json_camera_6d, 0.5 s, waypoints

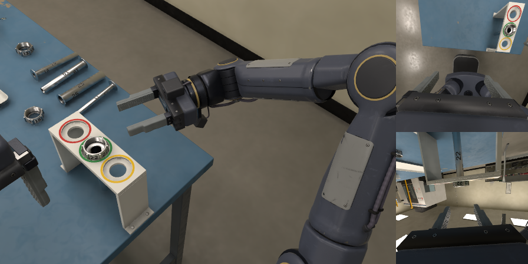R -133 -29 672, -91 36 -22, 42 73 -54, 56. L -211 100 348, -8 62 78, 66 -56 51, 110. Base. Camera 749, 8 -62 -78
{"right": {"position": [-0.133, -0.029, 0.672], "rotation": [0.031, 0.581, 0.813, 0.417, 0.732, -0.539], "gripper": 0.056}, "left": {"position": [-0.211, 0.100, 0.348], "rotation": [-0.749, -0.552, 0.365, 0.657, -0.555, 0.509], "gripper": 0.110}, "base": [0.000, 0.000, 0.000]}

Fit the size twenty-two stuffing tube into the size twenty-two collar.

{"right": {"position": [-0.118, -0.040, 0.669], "rotation": [0.037, 0.582, 0.812, 0.419, 0.729, -0.541], "gripper": 0.056}, "left": {"position": [-0.212, 0.101, 0.348], "rotation": [-0.749, -0.553, 0.364, 0.657, -0.556, 0.509], "gripper": 0.110}, "base": [0.000, 0.000, 0.000]}
